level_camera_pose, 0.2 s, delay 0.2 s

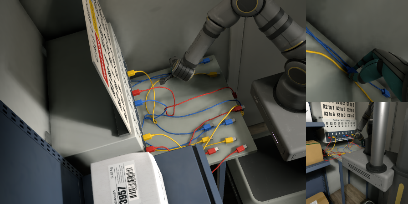R -82 1027 776, -7 99 11, -16 -12 98, 3, tips 13 28 105, 13 51 106, 6 37 59. Base. Camera 1883, -14 84 53, 99 17 0
R479757444493599511484488598003t500500500i500500500m500500500 B500500500

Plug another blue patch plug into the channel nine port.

R483753442493599510484489598000t501515495i502485495m500500497
